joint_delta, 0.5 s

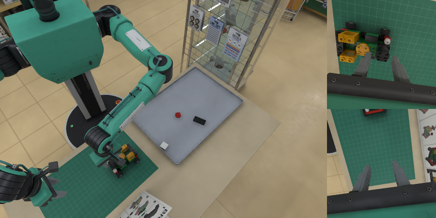R joints 110 47 -110 88 -63 78 118, 643 -263 213, -3 26 -97, 99 14 1, 46. L joints 89 6 -93 77 90 -87 79, 613 -70 112, 0 0 -100, 14 -99 0, 44. Torso joints 569. Base. Camera 977 -63 963, -45 32 -84, 56 83 1

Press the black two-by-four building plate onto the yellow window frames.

R503500502498502505500500 L536654517611526471316534 T495 B500500500
